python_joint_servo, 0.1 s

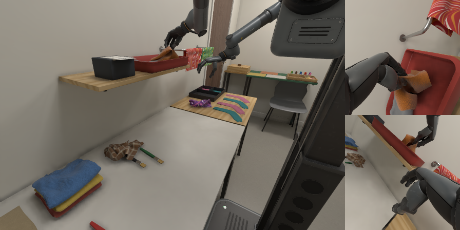R joints 29 106 -61 127 154 5 -66, 473 -320 1124, 30 15 -94, 83 44 33, 67, tips 17 5 123, 27 88 124, 6 89 124, -16 88 121. L joints 114 6 -113 71 65 -60 73, 659 -170 1269, 32 38 -87, -90 41 -16, 2, tips 14 -36 123, 24 -53 125, 6 -55 127, -13 -47 120. Torso joints 906. Base. Camera 117 689 1317, 46 -77 -43, -85 -52 2
right.servo_j([0.502, 1.858, -1.064, 2.211, 2.690, 0.095, -1.158])
right.gripper.move(0.067)
right.move_thumb(0.017, 0.005, 0.123)
right.move_index(0.027, 0.088, 0.124)
right.move_middle(0.006, 0.089, 0.124)
right.move_ring(-0.016, 0.088, 0.121)
left.servo_j([1.982, 0.104, -1.965, 1.236, 1.134, -1.046, 1.282])
left.gripper.move(0.002)
left.move_thumb(0.014, -0.036, 0.123)
left.move_index(0.024, -0.053, 0.125)
left.move_middle(0.006, -0.055, 0.127)
left.move_ring(-0.013, -0.047, 0.120)
torso.move(0.906)
base.move(0.000, 0.000, 0.000)

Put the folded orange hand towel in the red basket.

right.servo_j([0.502, 1.857, -1.064, 2.211, 2.690, 0.096, -1.159])
right.move_middle(0.006, 0.089, 0.125)
right.move_ring(-0.016, 0.087, 0.121)
left.servo_j([1.969, 0.115, -1.934, 1.237, 1.197, -1.052, 1.315])
left.gripper.move(0.000)
left.move_thumb(0.023, -0.078, 0.100)
left.move_index(0.022, -0.028, 0.112)
left.move_middle(0.006, -0.038, 0.117)
left.move_ring(-0.012, -0.043, 0.118)
